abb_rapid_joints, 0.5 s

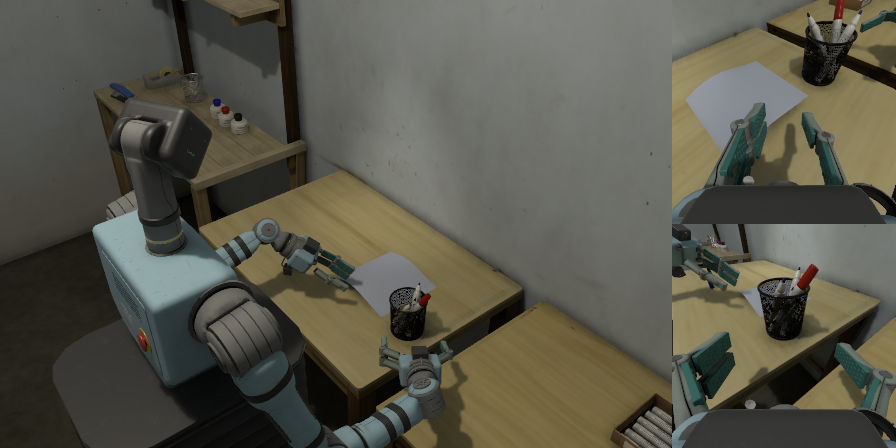R joints 10 14 83 78 -59 -73, 483 -120 67, 55 76 -34, 81 -59 0, 120. L joints 12 17 92 59 -65 -51, 496 163 71, 57 -61 -55, -73 -68 -1, 46. Torso joints 317. Camera -245 -869 1139, 47 67 -58, 80 -59 -3
T_ROB_R: MoveAbsJ [9.7,13.8,83.5,77.8,-59.2,-73.0], vmax, fine, tool0;
T_ROB_R: g_MoveTo 120.0;
T_ROB_L: MoveAbsJ [12.2,16.9,91.9,58.6,-64.9,-51.2], vmax, fine, tool0;
T_ROB_L: g_MoveTo 46.3;
Set_torso [317.5];

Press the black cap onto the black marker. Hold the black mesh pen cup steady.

T_ROB_R: MoveAbsJ [9.7,13.7,83.6,77.6,-59.2,-72.8], vmax, fine, tool0;
T_ROB_L: MoveAbsJ [1.4,36.1,92.3,74.4,-46.6,-47.6], vmax, fine, tool0;
